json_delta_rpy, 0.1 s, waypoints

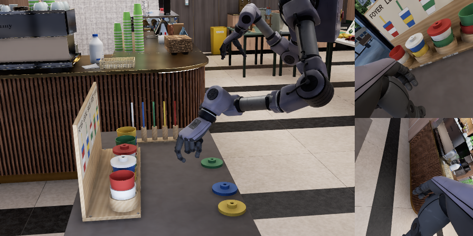R 420 -300 335, -13 -28 -95, 99 -8 -11, 96, tips 15 -12 123, 26 105 124, 5 106 125, -16 106 122, -40 102 103. L 323 511 116, 0 0 -100, -60 -80 0, 43, tips 15 -18 124, 23 -76 125, 5 -76 125, -11 -40 66, -27 -38 59. Base. Camera -201 1726 670, 40 -86 -30, -91 -42 -2

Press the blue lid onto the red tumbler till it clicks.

{"right": {"position": {"x": 0.3, "y": 0.3, "z": 0.2}, "rotation": {"roll": -0.1, "pitch": -0.1, "yaw": 0.0}}, "left": {"position": {"x": -28.2, "y": -3.5, "z": -8.4}, "rotation": {"roll": -0.1, "pitch": 0.1, "yaw": 1.3}, "thumb": {"thumb_x": 0.1, "thumb_y": 0.1, "thumb_z": 0.0}, "index": {"index_x": 0.3, "index_y": 0.6, "index_z": 0.0}, "middle": {"middle_x": 0.0, "middle_y": 0.3, "middle_z": 0.0}, "ring": {"ring_x": -0.3, "ring_y": 0.0, "ring_z": -0.9}, "little": {"little_x": -0.2, "little_y": -0.1, "little_z": -0.6}}, "base": {"forward": 0.0, "left": -0.1, "turn_left": 0.0}}
